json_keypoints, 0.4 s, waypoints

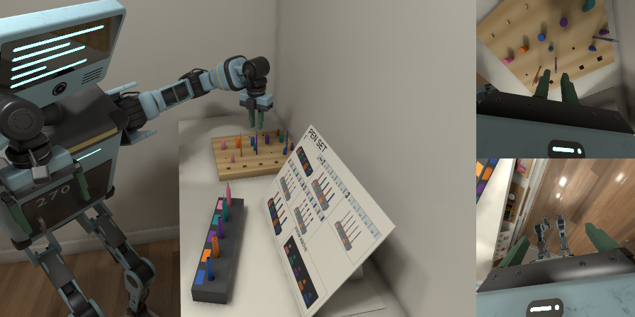R 347 -115 1065, 0 0 -100, 0 -100 0, 110. L 340 592 957, 0 0 -100, 100 9 0, 22. Base. Camera 952 -259 1489, -54 65 -54, 79 62 -4
{"right": {"points": [347.0, -114.7, 1185.3, 347.1, -49.7, 1065.2, 347.0, -179.7, 1065.3]}, "left": {"points": [340.3, 592.3, 1076.8, 360.7, 594.0, 956.7, 318.9, 590.2, 956.9]}, "base": [0.0, 0.0, 0.000]}

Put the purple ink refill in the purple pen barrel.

{"left": {"points": [340.5, 591.4, 1043.2, 361.7, 593.2, 923.3, 319.9, 589.4, 923.2]}}
